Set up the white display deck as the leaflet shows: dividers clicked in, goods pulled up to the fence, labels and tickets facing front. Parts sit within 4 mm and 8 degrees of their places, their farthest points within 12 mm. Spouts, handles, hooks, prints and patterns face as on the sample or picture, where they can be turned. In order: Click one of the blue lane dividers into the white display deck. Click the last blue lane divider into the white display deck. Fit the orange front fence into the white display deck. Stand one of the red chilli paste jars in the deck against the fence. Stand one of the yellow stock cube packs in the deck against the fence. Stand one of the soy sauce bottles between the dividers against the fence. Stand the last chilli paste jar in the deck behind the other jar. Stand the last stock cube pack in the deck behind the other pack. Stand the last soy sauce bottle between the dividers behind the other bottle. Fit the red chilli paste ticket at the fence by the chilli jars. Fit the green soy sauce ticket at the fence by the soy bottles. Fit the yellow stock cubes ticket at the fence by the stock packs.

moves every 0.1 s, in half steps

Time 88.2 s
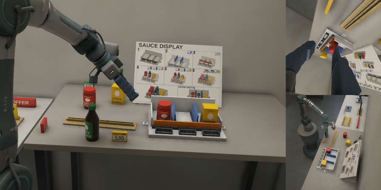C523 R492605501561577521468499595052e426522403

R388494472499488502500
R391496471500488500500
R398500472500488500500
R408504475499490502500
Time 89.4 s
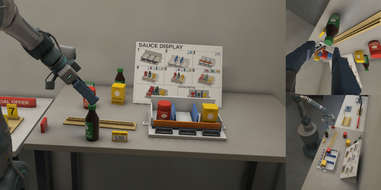C523 R459608493558577528457500590052e421521388

R507526498
R510538498
R509536495502500501489
R509528492
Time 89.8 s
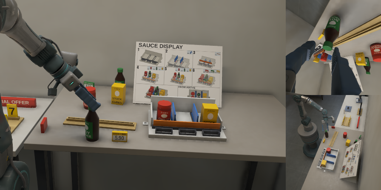C523 R461615493557577528457499590052e421521391

R508516491
R504506493
hold
hold
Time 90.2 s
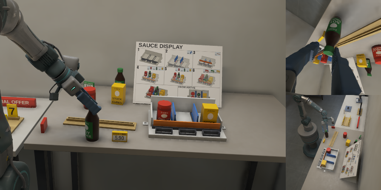C523 R462617492557577528457499590041e421521391

R500498497500500500480
hold
hold
hold
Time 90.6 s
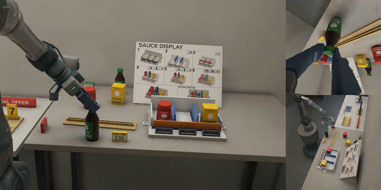C523 R462617492557577528457499590027e421521391

hold
R500498497498500499490
hold
hold
hold
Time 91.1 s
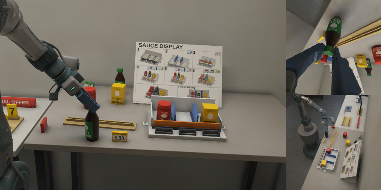C523 R462617492557577528457499590027e421521391

hold
hold
R501498498
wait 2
R506480500500498500500
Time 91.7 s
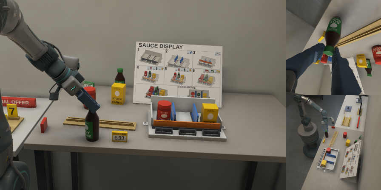C523 R462617492557577528457499590027e421521391

R512460502501496498500
R528438508501492498500
R545430512500486500500
R564426520500482500500
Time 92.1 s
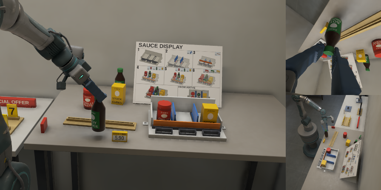C523 R469606494555577532450499587027e421521387

R576428525501478498500
R582434527501476498500
R588438526501476498500
R589444528501476498500
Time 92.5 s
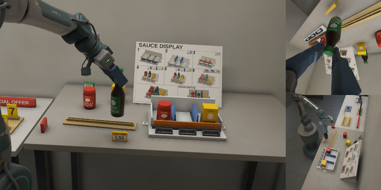C523 R486593500549577541437499578027e420521387

R589450528500474497500
R589456528500472497500
R592460527501472498500
R593464529501472498500
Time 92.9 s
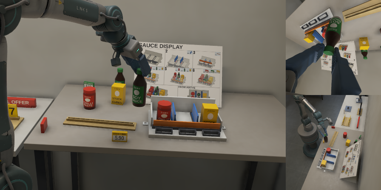C523 R504585507540577550424498565027e425521395

R595468527500472497500
R596474528500472497500
R598480530500472500500
R599490531500472500500
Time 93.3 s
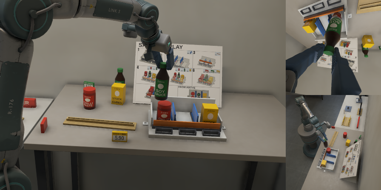C523 R524581513530577556413498548027e438524406

R598502530501472498500
R596520528503472497500
R588536526501474498500
R570554519500480497500
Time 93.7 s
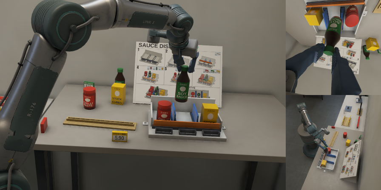C523 R541585519520577561406499533027e456532417

R547564513500486497500
R522558505
R508546499500498500500
R501524496
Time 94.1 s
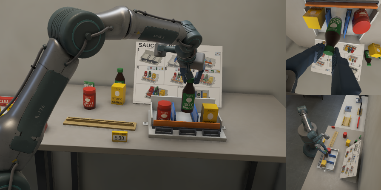C523 R547598521517577562404500527027e463536421

hold
hold
hold
hold
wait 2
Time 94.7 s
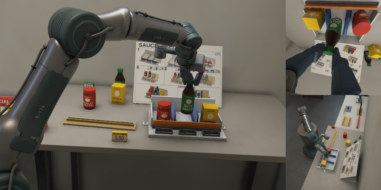C523 R547599521517577562404500527027e463537421

R498494499
hold
hold
hold
R497514497
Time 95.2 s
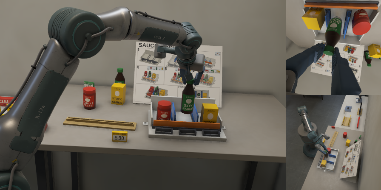C523 R547598521517577562404500527027e463537421

R498532496502498501500
R500552494
R501556490
R498546490
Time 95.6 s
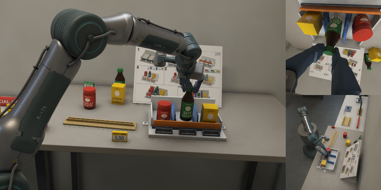C523 R547608521516576562403499526027e465538422

R496532492
R498518493
R500510497
R500502497
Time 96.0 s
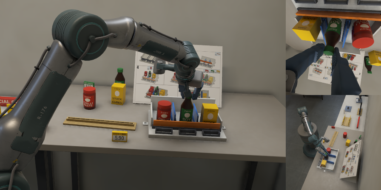C523 R547613520516577562403499526027e465538422

hold
hold
R498500499500500500511
R497498497
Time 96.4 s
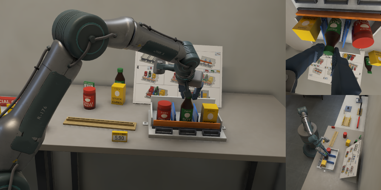C523 R547613520516577562403499526033e465538422

R496496499
R493494499
R493496499
hold
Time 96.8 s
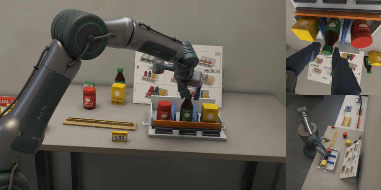C523 R546613520516577562403499526038e465538422

hold
hold
R500476497
R496456499
R472444505494498500500
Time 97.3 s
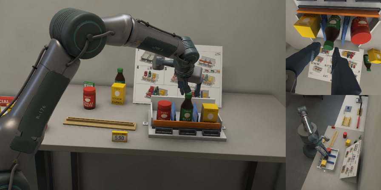C523 R546608520516577562403499526038e464537422

R442452514487496503500
R411468525483492504500
R393486531482490503540
R385496531482488503540
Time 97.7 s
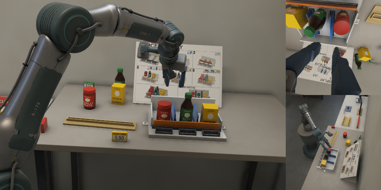C523 R528603526511584554402500521038e457534423

R382500532485490503540
R385500531489490504537
R384500533492490504500
R385500534493488502500
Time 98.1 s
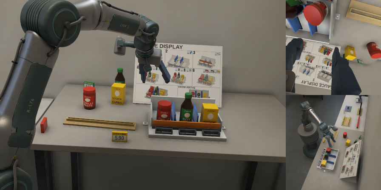C523 R505603533506588547401500514079e448532425

R385502534496488502500
R385504534499488502500
R386506533502490501500
R385506534504490501500
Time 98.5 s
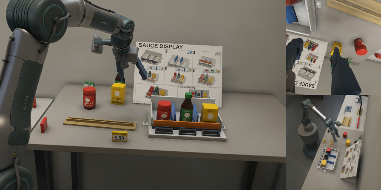C523 R482605540503588547400500507079e440530425

R385508534507490501500
R387510536510488501500
R387512536513488500500
R387518536517488501500
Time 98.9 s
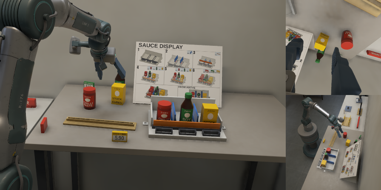C523 R459608548500585553400500499079e433529425

R390522535519490503500
R401530531519492503500
R417536527517492501500
R443540518513494500500
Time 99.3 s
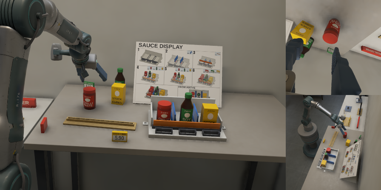C523 R440615554496578562400500494079e428529426

R468538510509496502500
R487522503
hold
hold
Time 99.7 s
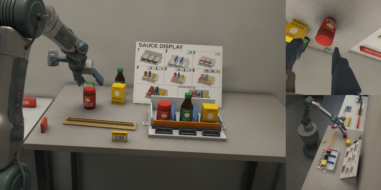C523 R438619555495577564400499493079e428530428

hold
R500498497
R500508500
R499524502
R500540506
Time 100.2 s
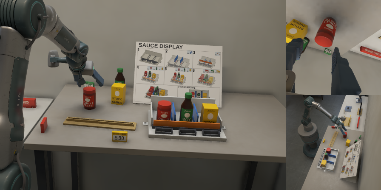C523 R438621555494577564400499493079e428530429

R503548505
R506542505501500498489
R509528502
R507512501
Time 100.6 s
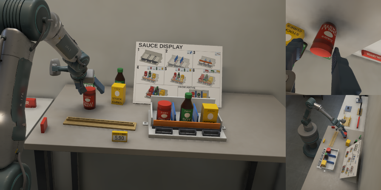C523 R439630557495576564400500492078e429532434

hold
hold
hold
R500498497500500500480
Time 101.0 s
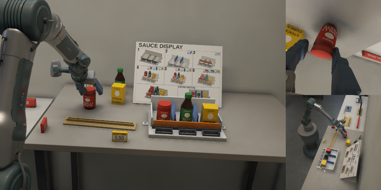C523 R439631557495576564400500493068e429533435

hold
hold
hold
hold
R500498497500500500490
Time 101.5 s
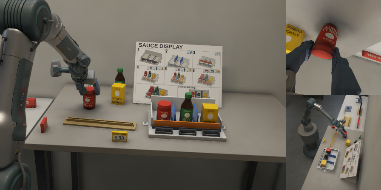C523 R439631557495576564400500493055e429533435

hold
hold
R507480495
R516462493
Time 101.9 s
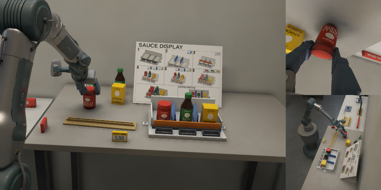C523 R440629557495577564400500492055e429533434

R539444488500498500500
R558440481500496500500
R579442475500496500500
R588446472501496498500
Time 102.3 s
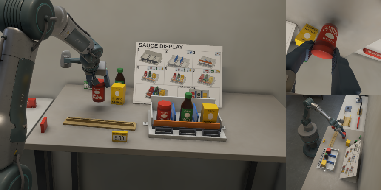C523 R450620554493577564400499490055e432530429

R594452469501494498500
R595456470501494498500
R598460470500494500500
R598462470500494500500
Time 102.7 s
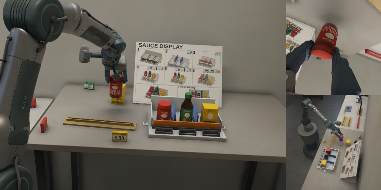C523 R472610548490576564401499485055e439530426

R598466470500496500500
R598468470500496497500
R599470469500494497500
R601470467501494498500
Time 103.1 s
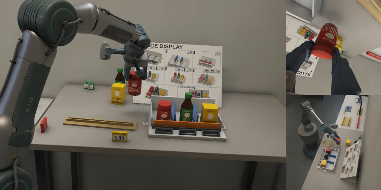C523 R492605542487577563402499481055e446532425

R602474468500494500500
R598476470501494498500
R594484472
R583488473501496498500
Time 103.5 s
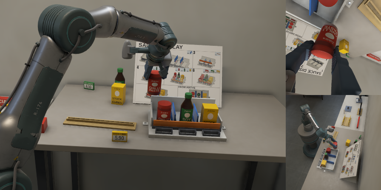C523 R512601537485576563403499478055e457536427

R565496479
R544502485500498500500
R521504491
R507498495
